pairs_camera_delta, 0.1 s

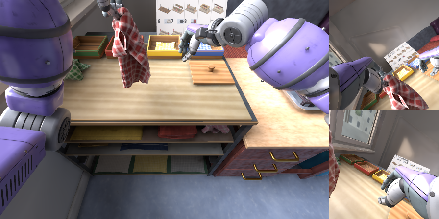R 68 -195 500, -32 41 86, -20 -91 36, 20, tips 15 29 125, 21 65 125, 4 64 125, -13 65 122. L -114 -223 336, 6 24 97, -12 96 -23, 0, tips 15 -48 120, 23 -58 126, 5 -56 124, -13 -51 122. Base. Head 0 50. Camera 435, 0 -64 -77

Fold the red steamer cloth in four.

R: position x=+0 y=+3 z=-1 rotation rx=-0.5 ry=-0.5 rz=+1.7 grip=+1 thumb thumb_x=+0 thumb_y=-1 thumb_z=+0 index index_x=+0 index_y=+1 index_z=+0 middle middle_x=+0 middle_y=+1 middle_z=+0 ring ring_x=+0 ring_y=+1 ring_z=+0 | L: position x=+0 y=+0 z=+0 rotation rx=+0.0 ry=-0.2 rz=-0.1 thumb thumb_x=+6 thumb_y=-28 thumb_z=-18 index index_x=-3 index_y=+25 index_z=-13 middle middle_x=+0 middle_y=+10 middle_z=-5 ring ring_x=+0 ring_y=+0 ring_z=+0 | base forward=+0 left=+0 turn_left=+0.0 | head pan=-0.1 tilt=+0.0
